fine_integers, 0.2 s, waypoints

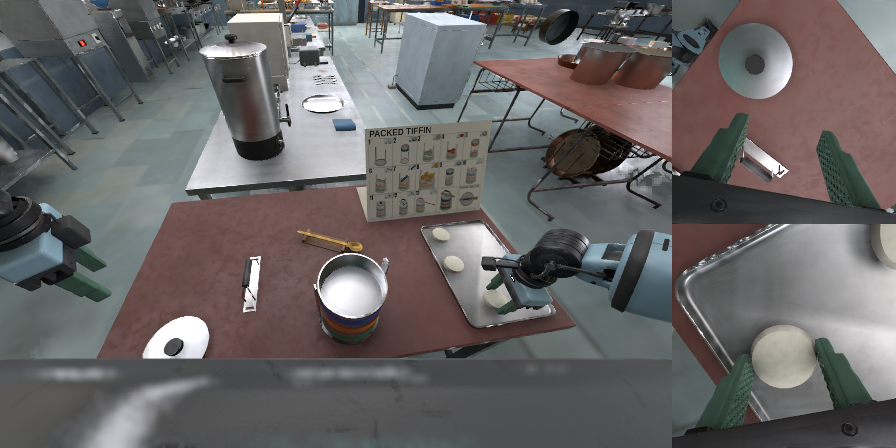R 367 -412 32, 0 0 -100, 100 -5 0, 53. L 311 399 246, 0 0 -100, 77 64 0, 60. Base. Head 0 49. Camera 132 0 587, 66 0 -75, 0 -100 0
36727,-41219,3193,22736,21643,69,5310,31108,39886,24646,13386,28397,-25,5959,0,0,0,0,8494

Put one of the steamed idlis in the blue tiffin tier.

36634,-40411,6167,22734,21644,83,5046,31091,39895,24657,13388,28397,-28,5958,9,5,-1,0,8477
